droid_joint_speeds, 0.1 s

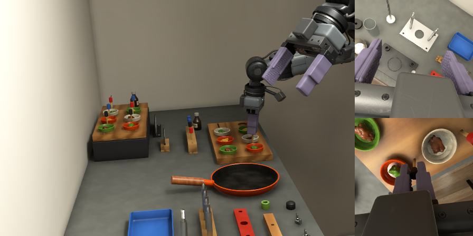R joints -18 -2 10 104 2 -81 17, 336 -319 79, 9 -5 -99, -48 -87 0, 12. L joints -2 1 16 137 4 -90 -2, 462 383 420, 67 22 -71, 31 -95 0, 94. Torso joints 630. Base. Camera 792 1320 673, -12 -95 -30, -99 15 -7

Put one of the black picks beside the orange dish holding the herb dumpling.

[0.01, 0.00, 0.00, -0.04, 0.00, 0.03, 0.00, 0.75, 0.00, 0.00, 0.00, 0.00, 0.00, 0.00, 0.00, 0.00, 0.000, 0.000, 0.000, 0.00]
